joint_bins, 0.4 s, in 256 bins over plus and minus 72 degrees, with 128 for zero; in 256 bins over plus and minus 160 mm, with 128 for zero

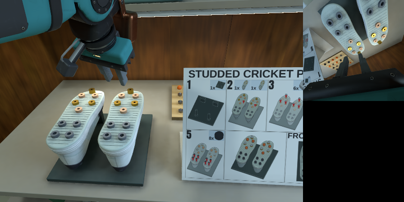R joints 39 -16 107 11 63 -7, 495 -305 264, 44 -14 -88, 54 83 14, 31. Base. Camera 53 -308 478, 82 -15 -55, -21 -98 -5

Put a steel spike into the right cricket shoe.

127 127 130 129 125 132 71 128 128 128
